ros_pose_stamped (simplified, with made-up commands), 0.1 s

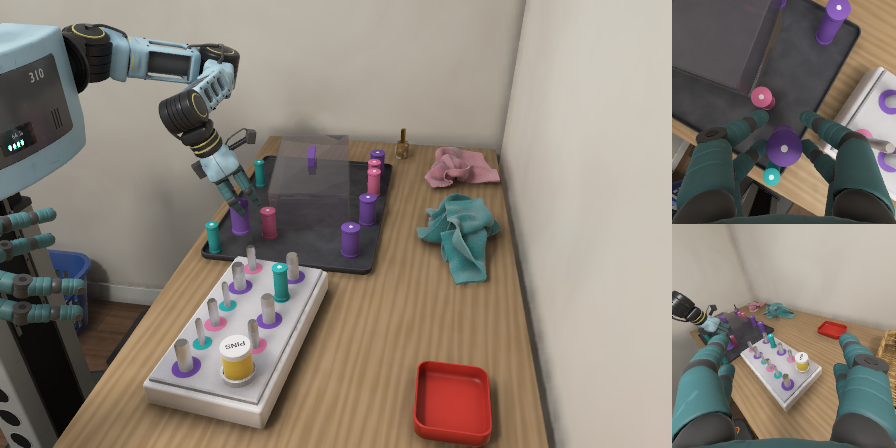R 426 -320 323, 60 76 -26, 74 -65 -17, 112, tips 19 -66 131, 19 66 131, -19 66 131, -19 -66 131. L 419 178 131, 35 24 -91, 56 -83 0, 32, tips 19 24 131, 19 -24 131, -19 -25 131, -19 26 132. Base. Camera 864 -713 682, -23 82 -53, 96 27 -1
right_pose: {position: {x: 0.4256, y: -0.3198, z: 0.3232}, orientation: {x: -0.741, y: -0.282, z: -0.524, w: 0.311}}
right_gripper: {position: 0.1117}
right_thumb: {thumb_x: 0.0186, thumb_y: -0.0659, thumb_z: 0.1312}
right_index: {index_x: 0.0186, index_y: 0.0657, index_z: 0.1312}
right_middle: {middle_x: -0.0186, middle_y: 0.0657, middle_z: 0.1312}
right_ring: {ring_x: -0.0186, ring_y: -0.0657, ring_z: 0.1312}
left_pose: {position: {x: 0.4188, y: 0.1778, z: 0.1308}, orientation: {x: -0.933, y: -0.288, z: -0.206, w: 0.065}}
left_gripper: {position: 0.0315}
left_thumb: {thumb_x: 0.0186, thumb_y: 0.0239, thumb_z: 0.1313}
left_index: {index_x: 0.0186, index_y: -0.0238, index_z: 0.1313}
left_middle: {middle_x: -0.0186, middle_y: -0.0251, middle_z: 0.1315}
left_ring: {ring_x: -0.0186, ring_y: 0.0259, ring_z: 0.1316}
base: {forward: 0.0000, left: 0.0000, turn_left: 0.000}

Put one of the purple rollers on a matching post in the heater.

right_pose: {position: {x: 0.4258, y: -0.3201, z: 0.3229}, orientation: {x: -0.741, y: -0.282, z: -0.524, w: 0.311}}
left_pose: {position: {x: 0.4384, y: 0.1332, z: 0.1622}, orientation: {x: -0.961, y: -0.173, z: -0.212, w: 0.040}}
left_gripper: {position: 0.0317}
left_thumb: {thumb_x: 0.0186, thumb_y: 0.0244, thumb_z: 0.1315}
left_index: {index_x: 0.0186, index_y: -0.0245, index_z: 0.1317}
left_middle: {middle_x: -0.0186, middle_y: -0.0198, middle_z: 0.1302}
left_ring: {ring_x: -0.0186, ring_y: 0.0189, ring_z: 0.1296}
base: {forward: -0.0002, left: -0.0003, turn_left: 0.000}
